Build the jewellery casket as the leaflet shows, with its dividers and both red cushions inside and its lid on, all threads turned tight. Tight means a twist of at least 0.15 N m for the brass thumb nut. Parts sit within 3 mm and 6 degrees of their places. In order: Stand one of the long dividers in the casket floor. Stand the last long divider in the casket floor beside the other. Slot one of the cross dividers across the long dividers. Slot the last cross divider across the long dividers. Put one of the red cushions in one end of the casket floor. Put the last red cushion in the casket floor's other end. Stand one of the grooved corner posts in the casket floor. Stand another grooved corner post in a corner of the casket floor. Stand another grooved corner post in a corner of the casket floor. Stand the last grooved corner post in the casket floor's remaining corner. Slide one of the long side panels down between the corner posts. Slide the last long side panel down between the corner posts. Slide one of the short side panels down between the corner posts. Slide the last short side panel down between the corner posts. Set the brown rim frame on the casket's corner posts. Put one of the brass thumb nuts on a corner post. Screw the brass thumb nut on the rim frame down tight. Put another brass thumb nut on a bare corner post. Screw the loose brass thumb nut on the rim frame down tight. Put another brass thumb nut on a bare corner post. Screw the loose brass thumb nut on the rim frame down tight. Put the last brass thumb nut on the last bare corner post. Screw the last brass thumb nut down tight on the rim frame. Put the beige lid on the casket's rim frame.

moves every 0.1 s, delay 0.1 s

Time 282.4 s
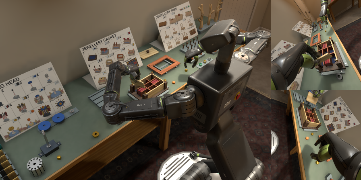C542 R585754585499600500400499497018t515524624i516570626m506543574r490540566l478539559e682697573 L495746542520597515439524425003t515464625i524446626m506445626r491460564l479460558e469713443

L500515499502510500500
L500512498501505500500
L500507499
L500503499500501500500
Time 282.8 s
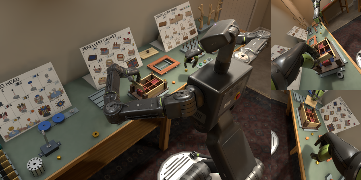C542 R585754585499600500400499497018t515524624i516570626m506543574r490540566l478539559e682697573 L495750542521597515434525430003t515464625i524446626m506445626r491460564l479460558e470716445

hold
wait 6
L499501498
hold
hold
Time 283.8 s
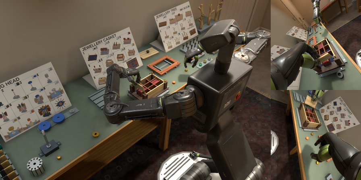C542 R585754585499600500400499497018t515524624i516570626m506543574r490540566l478539559e682697573 L495750542521597515433525430003t515464625i524446626m506445626r491460564l479460558e470716445

hold
L501501499500501501500
L503503498499502502500
L503504498499502502500
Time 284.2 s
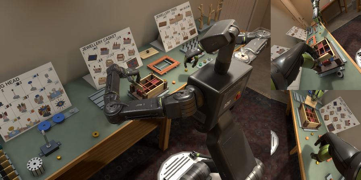C542 R585754585499600500400499497018t515524624i516570626m506543574r490540566l478539559e682697573 L495751541520597514432524431003t515464625i524446626m506445626r491460564l479460558e470716446

L502505498
L500504498
L499503498500498500500
L499502499
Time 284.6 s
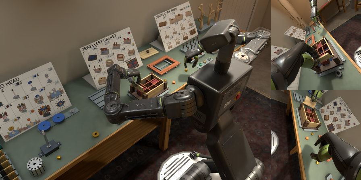C542 R585754585499600500400499497018t515524624i516570626m506543574r490540566l478539559e682697573 L495752541519597513432523431003t515464625i524446626m506445626r491460564l479460558e470716446

L499502499501499500500
L499502499501499501500
L500502498
L501502498501500501500
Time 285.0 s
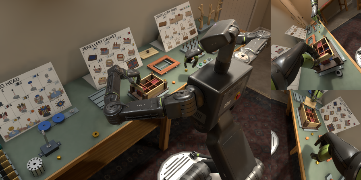C542 R585754585499600500400499497018t515524624i516570626m506543574r490540566l478539559e682697573 L495753541518597514433523430003t515464625i524446626m506445626r491460564l479460558e470716445

L501501499501501502500
L501500499500502503500
L502501500498502504500
L503501501497501505500
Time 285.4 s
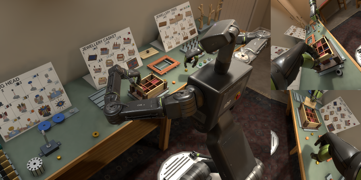C542 R585754585499600500400499497018t515524624i516570626m506543574r490540566l478539559e682697573 L495753541514598513430520431003t515464625i524446626m506445626r491460564l479460558e470715446

L505501502495501507500
L506502503493500508500
L506503504493500508500
L505503503494500508500
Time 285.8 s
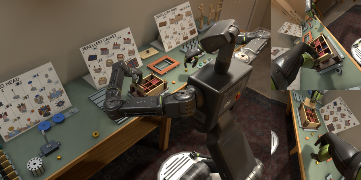C542 R585754585499600500400499497018t515524624i516570626m506543574r490540566l478539559e682697573 L497754542504600504429506430003t515464625i524446626m506445626r491460564l479460558e470712451

L504503502495500506500
L503503501497500504500
L501504499
L500505498
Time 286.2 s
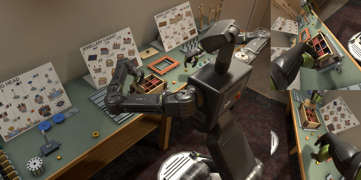C542 R585754585499600500400499497018t515524624i516570626m506543574r490540566l478539559e682697573 L498756543497600499429497430003t515464625i524446626m506445626r491460564l479460558e470710455

L500506498e500499501
L500506499e500498502
L500504499
L500502499
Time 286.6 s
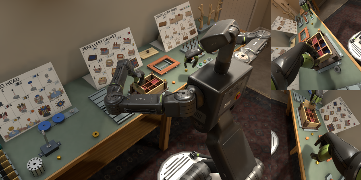C542 R585754585499600500400499497018t515524624i516570626m506543574r490540566l478539559e682697573 L498757543497600499429497430003t515464625i524446626m506445626r491460564l479460558e470711455

hold
hold
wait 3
L500508499
L500515499499500501500
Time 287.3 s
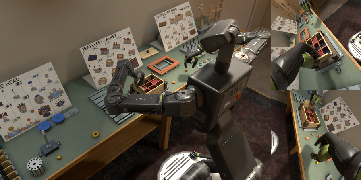C542 R585754585499600500400499497018t515524624i516570626m506543574r490540566l478539559e682697573 L498758543497600499429498430003t515464625i524446626m506445626r491460564l479460558e471711455

L501518499
L501517500500501501500
L500514500500501501500
L500510499
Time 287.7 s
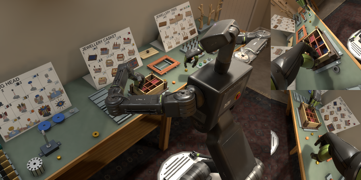C542 R585754585499600500400499497018t515524624i516570626m506543574r490540566l478539559e682697573 L498765544496600498428496431003t515464625i524446626m506445626r491460564l479460558e471714456

L500506498
hold
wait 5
Lt500498500i500501500m500501500
Lt501500500i500501500m500501500
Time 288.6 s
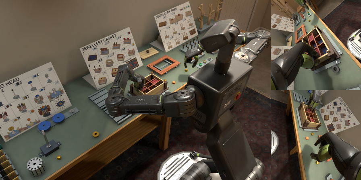C542 R585754585499600500400499497018t515524624i516570626m506543574r490540566l478539559e682697573 L498767543496600498428495431004t515465625i524446626m506445626r491460564l479460558e471715456

Lt500502500i500498500m500498500
Lt500504500i500495500m500495500
Lt500505500i501490501m500493500r500500501l500500501
Lt500502500i500494500m500496500
Lt500500499r500500502
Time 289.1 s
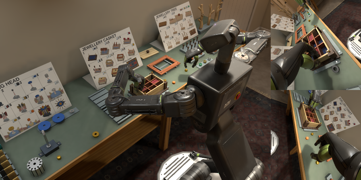C542 R585754585499600500400499497018t515524624i516570626m506543574r490540566l478539559e682697573 L498767543496600498428495431015t515469625i524439626m506439626r491460564l479460558e471715456

Li499500499l500500501
Lt500499499
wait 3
Rt500496501i500505501m500500504
Rt499486502i500516502m499504521
Rt500475501i503524501m498525543
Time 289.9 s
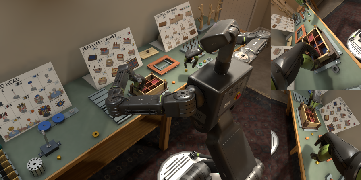C542 R585754585499600500400499497022t515521625i516574627m506543577r490540566l478539559e682697573 L498767543496600498428495431013t515467624i523439625m506439626r491460566l479461559e471715456

Rt500471498i506526498m499549545
Rt500478496i506519496m501557527
Rt500488497i505511497m502534508
Rm502518500
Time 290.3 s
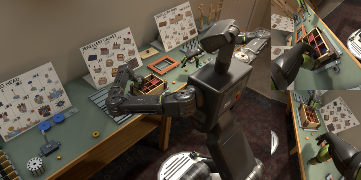C542 R585754585499600500400499497093t515491624i521602626m505596626r490540566l478539559e682697573 L498767543496600498428495431013t515467624i523439625m506439626r491460566l479461559e471715456

hold
Rt500499500m500505499
hold
R498501501t500514501i500491501m500492499 L500498499
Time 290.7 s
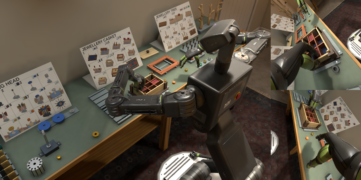C542 R585754585499600500400499497096t515487623i523606624m506606625r490540566l478539559e682697573 L498767543496600498428495431013t515467624i523439625m506439626r491460566l479461559e471715456

R492502508500501500500t500517501i500488501m500488500 L500489499
R485504515500503500500i500487500m500487500 L500478499500498500500
R482505518500509500500t500511500i500489500m500487500 L499468497500493499500e495480493
R480505520500515500500i500495500m500489500 L496467490501489499500
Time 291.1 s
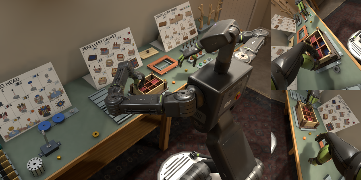C542 R579755591500600499400500503070t515505624i523590625m506591625r490540566l478539559e676696577 L498758543496600498431496427013t515467624i523439625m506439626r491460566l479461559e470710455

R480504521500518500500t500508500m500498500r500500499 L491478472501486499500
R478504522501519500500t500501500i500499500m500499500r500499500 L486491457501485499500
R478505521501519500500t500503500i500498500m500498500 L483498451501485499500
R478505522501519500500t500498500i500499500m500499500 L483501451500485499500
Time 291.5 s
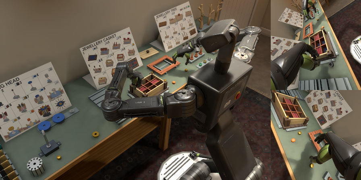C542 R570757601500600499405500530061t515511624i523587625m506586625r490540566l478539559e667695584 L493751528497600499449498414013t515467624i523439625m506439626r491460566l479461559e469706435

R478505523500519500500t500502500i500499500m500499500 L483501451500485499500
R479506523500520501500t500498500i500497500m500499500r500501500e473495512 L483501451500485499500
R479507523501520501500 L484501452500485499500e517489444
R481508521501519500500 L485501453500486499500e520485449
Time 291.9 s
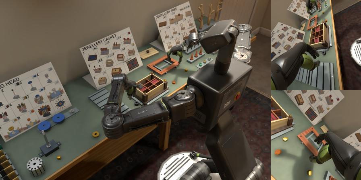C542 R559760613500600500420500560059t515510624i523584625m506584625r490540566l478539559e655694589 L485751504499600499472499404013t515467624i523439625m506439626r491460566l479461559e474703410

R487515513500517500500 L486501458501487499500
R494521507500514500500 L489502467501490499500
R499519502500510500500 L493505478500493500500
R501515500500506500500 L497507488499496500500
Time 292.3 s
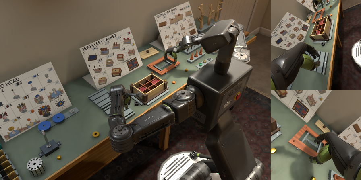C542 R556767615500600500432500573059t515510624i523584625m506584625r490540566l478539559e647696591 L480753492500600500486500401013t515467624i523439625m506439626r491460566l479461559e483699394

R501508500 L499505495
hold
hold
L501501499
R501501499
